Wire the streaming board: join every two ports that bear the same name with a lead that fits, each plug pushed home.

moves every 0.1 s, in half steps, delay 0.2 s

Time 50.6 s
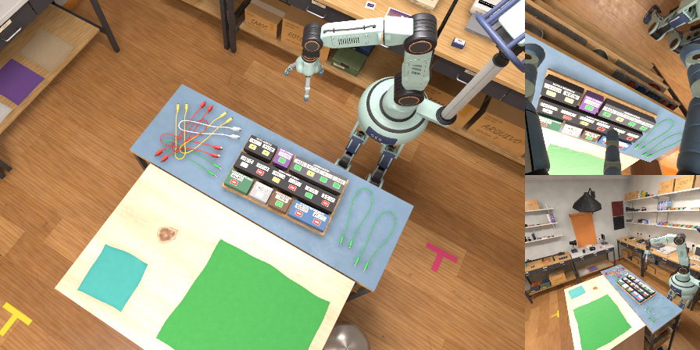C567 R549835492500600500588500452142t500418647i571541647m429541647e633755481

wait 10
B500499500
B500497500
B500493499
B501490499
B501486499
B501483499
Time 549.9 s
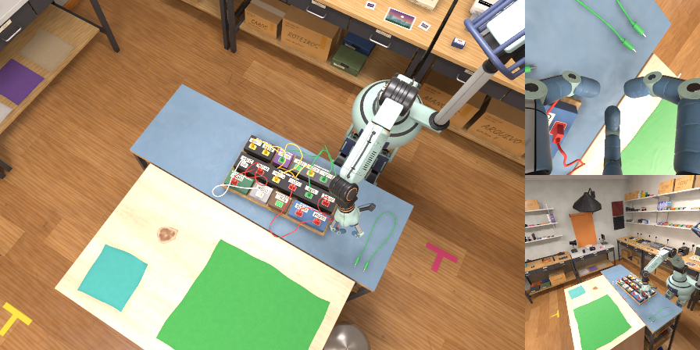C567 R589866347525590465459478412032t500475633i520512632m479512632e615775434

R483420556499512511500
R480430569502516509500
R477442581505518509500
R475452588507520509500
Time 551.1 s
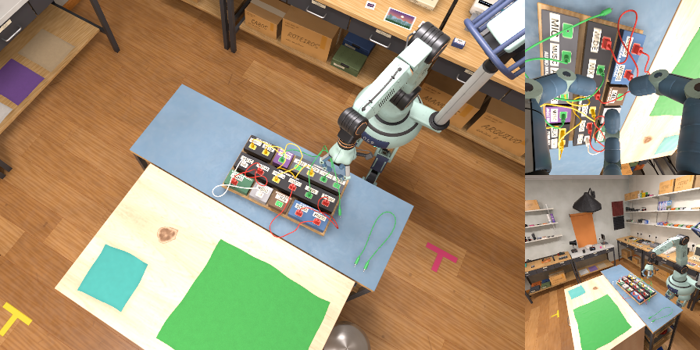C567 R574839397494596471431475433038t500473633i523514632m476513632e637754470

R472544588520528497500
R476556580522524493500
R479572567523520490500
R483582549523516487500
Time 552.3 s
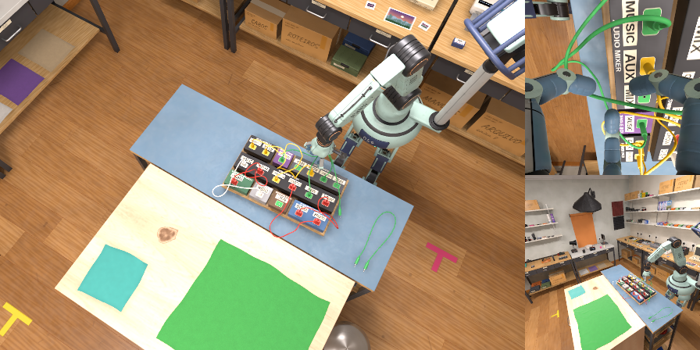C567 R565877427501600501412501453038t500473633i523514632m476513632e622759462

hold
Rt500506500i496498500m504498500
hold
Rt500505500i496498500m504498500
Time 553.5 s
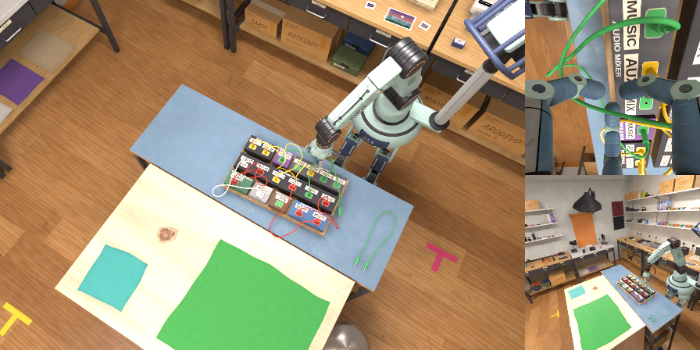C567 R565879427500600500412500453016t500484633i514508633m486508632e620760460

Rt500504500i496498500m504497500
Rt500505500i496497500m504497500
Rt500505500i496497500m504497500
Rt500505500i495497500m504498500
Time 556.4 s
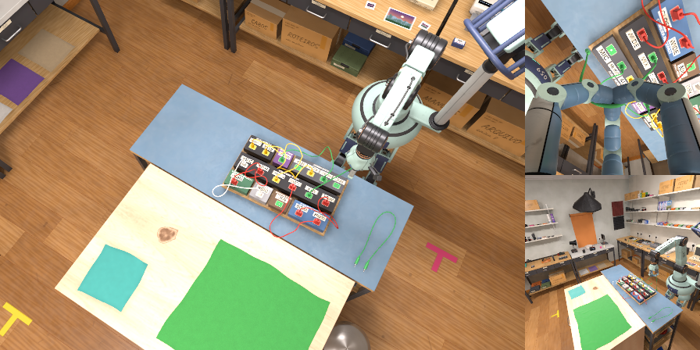C567 R589829392500600501400500502000t500494632i505503632m495503632e635755464

R534482407500524500500
R534482404499524498500
R531504423497524500500
R524544456498524501500
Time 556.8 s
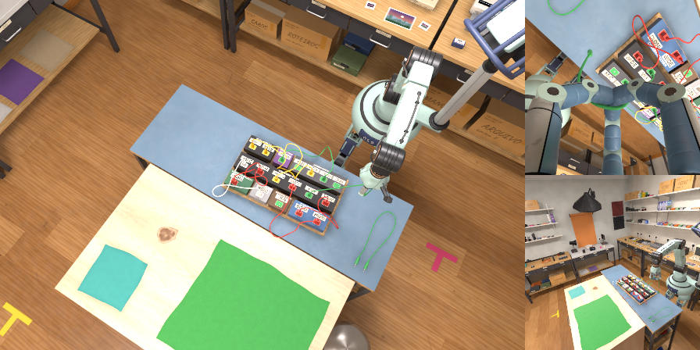C567 R597824373500600501402500521000t500495632i505503632m495503632e631761451

R516554482498520501500
R506530495
hold
hold
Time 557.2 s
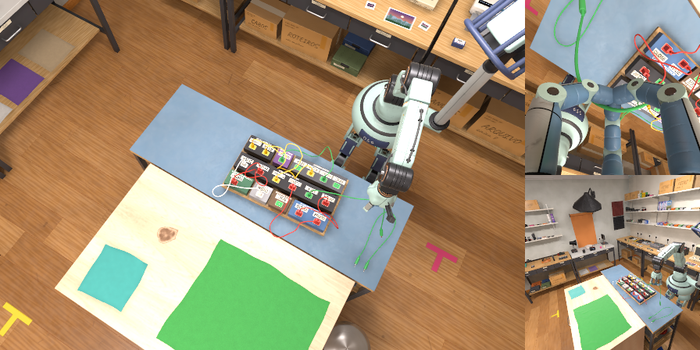C567 R602830361500600501407500537000t500495632i505503632m495503632e630765442

hold
hold
hold
hold
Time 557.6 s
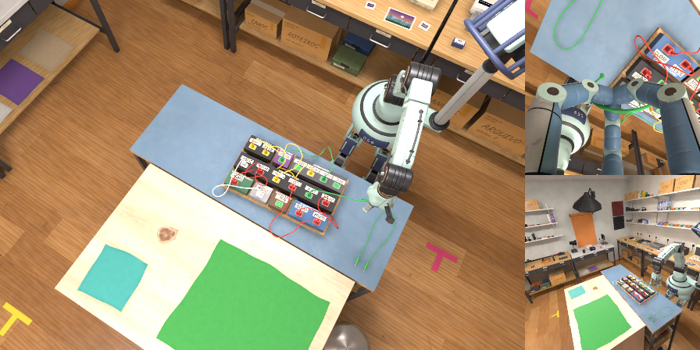C567 R602831361500600500407500538000t500495632i505503632m495503632e631765442

hold
hold
hold
hold
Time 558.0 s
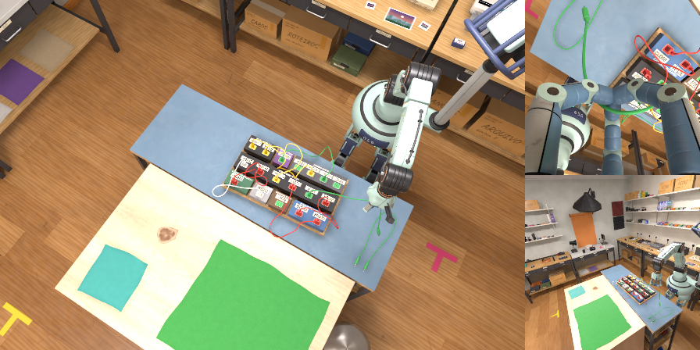C567 R602831361500600500407500538000t500495632i505503632m495503632e630765442

hold
R501506502500502500500
R502540503502510499500
R507576505502520499500
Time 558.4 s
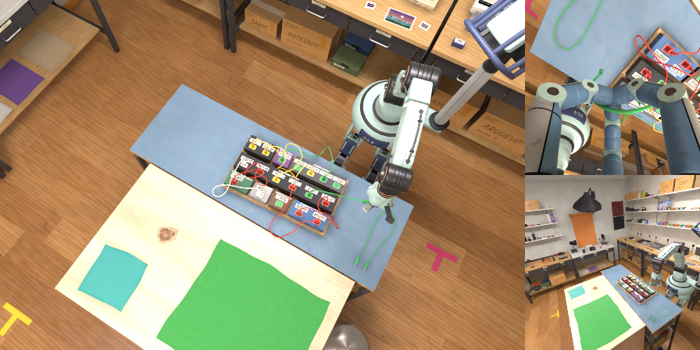C567 R602831361500600500407500538000t500495632i505503632m495503632e631765442

R507596505500524500500
R507600509500524500500
R510596520500524500500
R513592533498524501500
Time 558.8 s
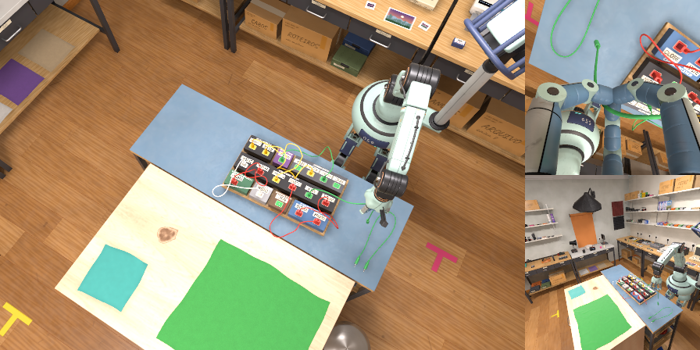C567 R603845362500600501413500549000t500495632i505503632m495503632e630765441

R519584546498524501500
R522578557500524500500
R524576560500524500500
R522574561500524500500
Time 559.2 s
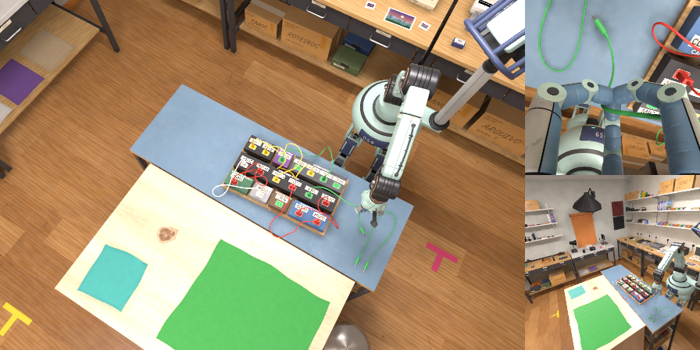C567 R606865368500600501423500564000t500495632i505503632m495503632e630765442

R520574561500524500500
R519574564500524500500
R521574565500524500500
R519570564500524500500
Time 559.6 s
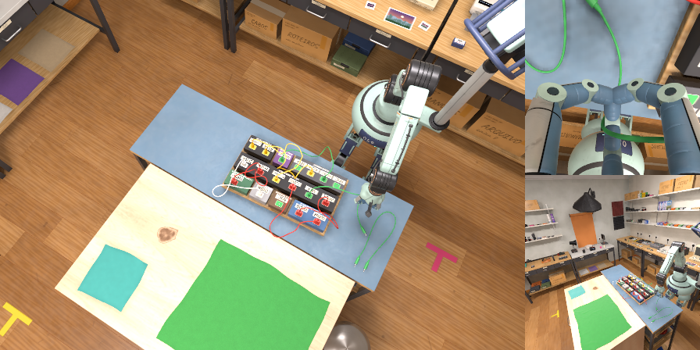C567 R611882381501600500436500577000t500495632i505503632m495503632e631764444

R515556555501520502500
R511538540501514502500t500520481i474485469m526485470
R506520521t500511489i483490480m517490481
Rt500493498i503502495m497502495
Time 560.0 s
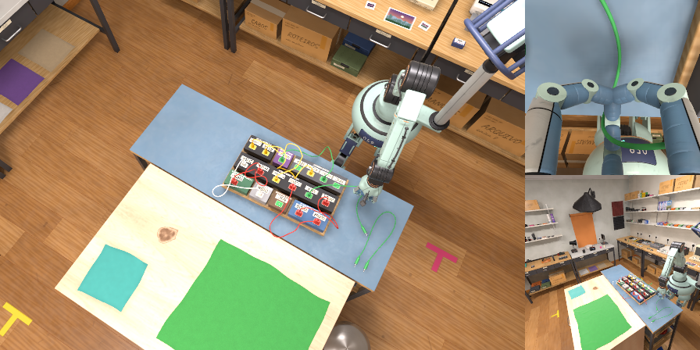C567 R614897395500600501450500587000t500495632i505503632m495503632e630765443

Rt500478502i519511500m481511500
Rt500477504i520512502m480512502
Rt500483504
Rt500493501m492505502
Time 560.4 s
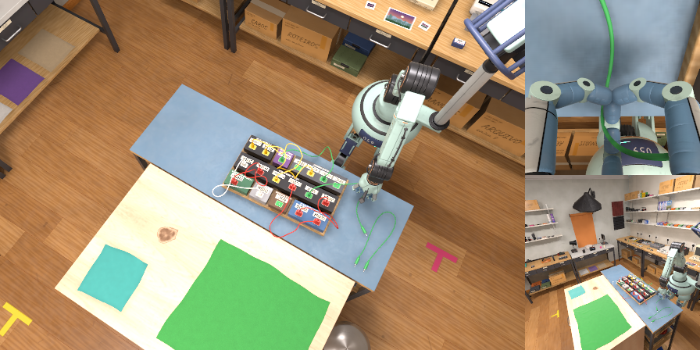C567 R615899397500600501452499588007t500487630i510505629m490505629e630765442

Rm497502501
R500496500t500499498
R500480500
R500460500t500500499
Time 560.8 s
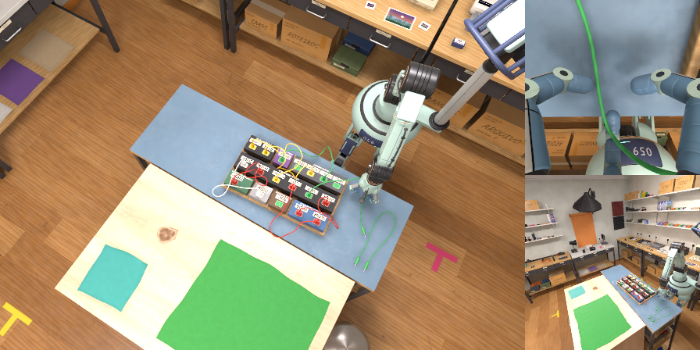C567 R615899397500600501452499588043t500470634i525514633m474515633e630765442

R500440500
R500426500
R499422498
R499426498
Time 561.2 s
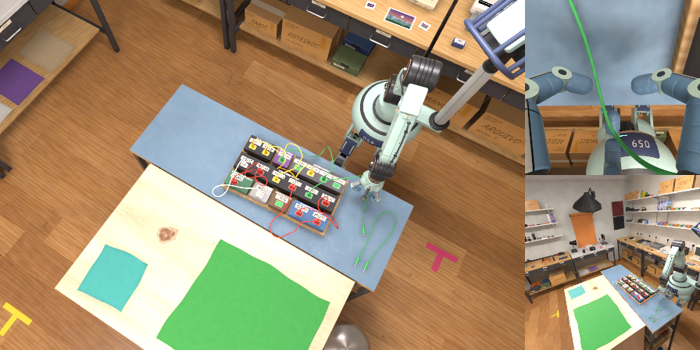C567 R615891397500600501452499588044t500469633i526515633m474515633e632761448

R499454498
R500484500
hold
hold
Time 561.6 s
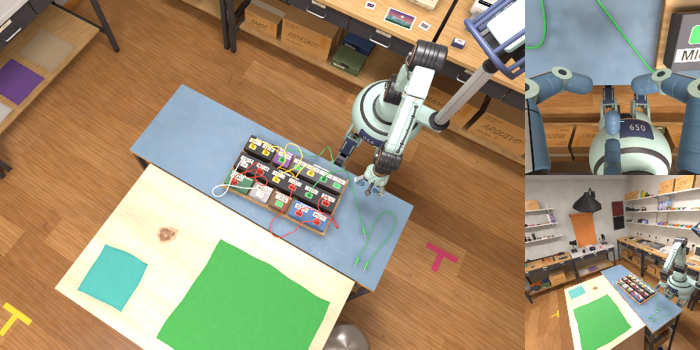C567 R615877397500600500452500588044t500469633i526515633m474515633e635757458

hold
hold
R499486496495502497500t500509500i496498500m504497500
R497472490488504494500t500510500
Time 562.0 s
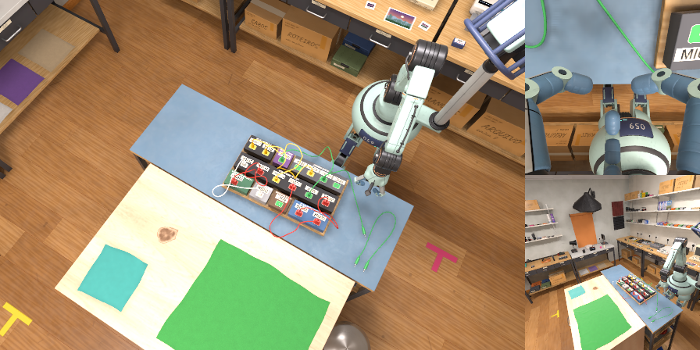C567 R615877397500600501452499588044t500469633i526515633m474515633e635757458

R495472484480506488500t500505500i496498500m504497500
R493482475475508481500t500502500i496498500m505498500
R490492465474508480500t500502500i496497500m505498500
R489502460472508481500i496498500m504498500
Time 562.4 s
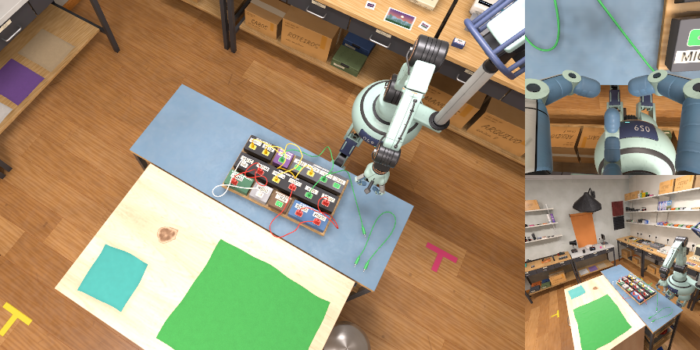C567 R615872395505600492455509589033t500478633i522513633m478512633e636756462

R490512457472508484500t500501499i497498498m503498498
R490518455472508484500t500507496i489494493m511493493
R490526452473508488500t500501499i497498498m504498498
R489532450474508493500t500505497i492495496m508495496
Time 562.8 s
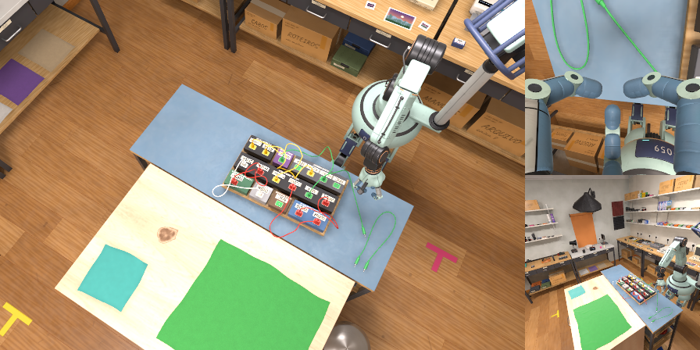C567 R613872386518594472463532587025t500480632i518510632m483510632e633757460

R492538451478508494500t500497502i505503504m494503504
R493544449480506498500
R495554448483506501500
R496562450487506503500t500499501
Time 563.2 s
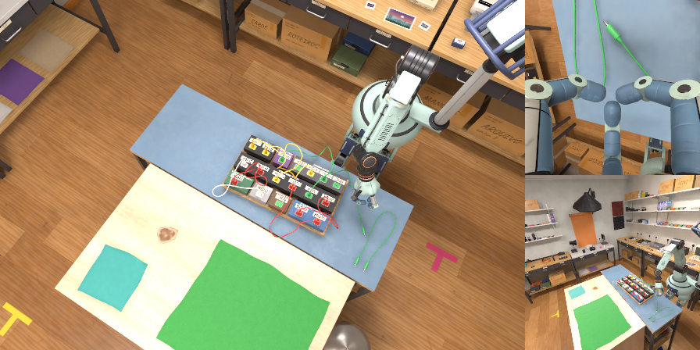C567 R611878375522586455471550581012t500484630i511506629m489506629e628761452

R500558462
R503546475
R504526489
hold
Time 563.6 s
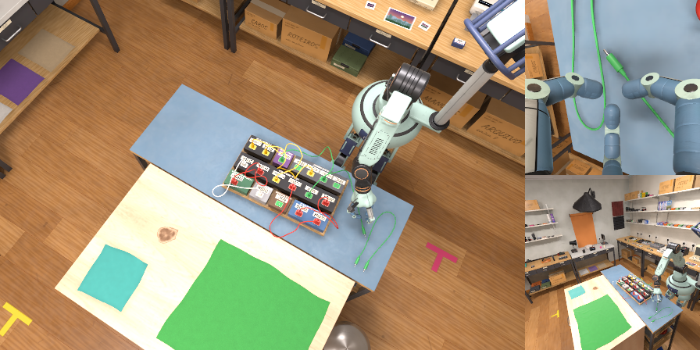C567 R610889365520582447473557578023t500480632i517510632m483509632e622768441

hold
R500500500
R500504497
R503516485500498500500
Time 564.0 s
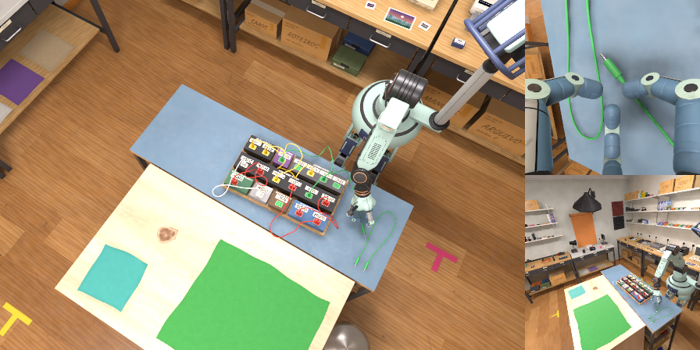C567 R610893363520582446473557577023t500480632i517510632m483509632e621770438

R506530475500496500500
R507540477500496500500
R505542483
R502532493
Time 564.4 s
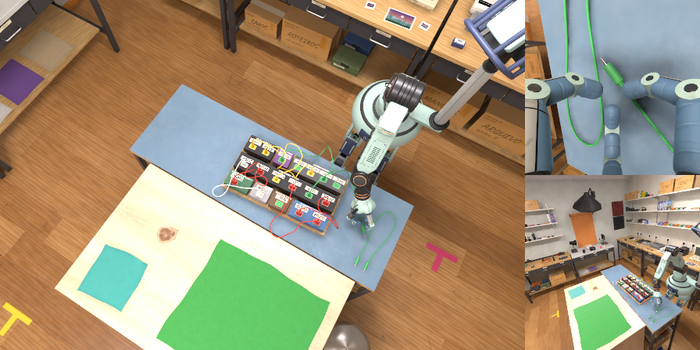C567 R611897360520582447472557577023t500480632i517510632m483509633e620773434

R502520499
Rt500506500i497499501m504499500
hold
Ri496501501m504501501
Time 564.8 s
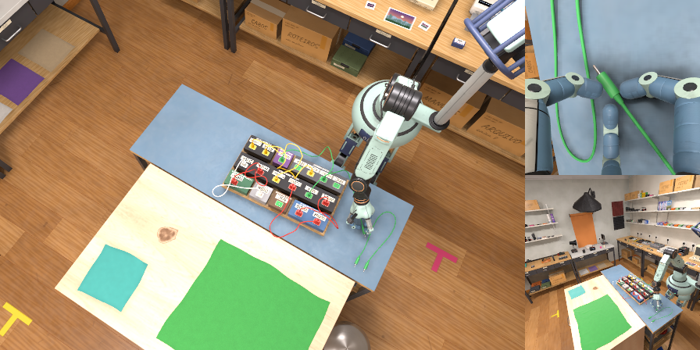C567 R611903358520582447471557577021t500480632i517507631m483507632e618777430

Rt500499500i495501501m505501501
Ri495501501m505501501
Ri495501501m505500501
Ri494501500m505500500
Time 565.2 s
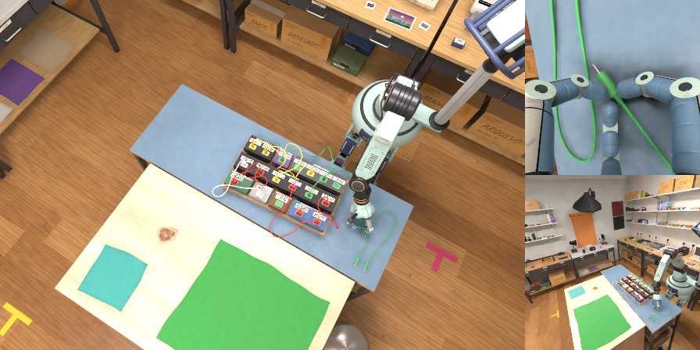C567 R612903358520582447471557577014t500485632i515505632m486505632e618777430

Ri498503500m505500500
Rm505500500
Rt500504498i494500497m505500497
hold
